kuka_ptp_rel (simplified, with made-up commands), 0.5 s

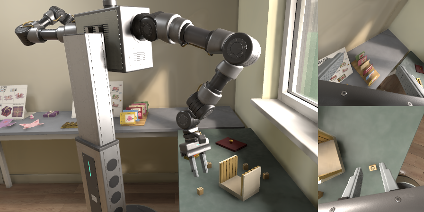R joints 13 79 -116 120 8 -59 19, -5 -522 863, -11 -33 -94, -95 31 1, 36. L joints 92 124 -56 129 -62 30 -74, 297 534 1374, 74 -29 -60, -24 -96 16, 110. Torso joints 922. Base. Camera -686 -957 1370, 70 65 -28, 67 -74 -5

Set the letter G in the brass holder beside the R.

R: PTP_REL {A1 -1.12, A2 -4.49, A3 1.11, A4 -6.00, A5 -1.98, A6 1.43, A7 3.06}
L: PTP_REL {A1 0.05, A2 0.11, A3 0.00, A4 0.05, A5 0.00, A6 0.06, A7 -0.02}
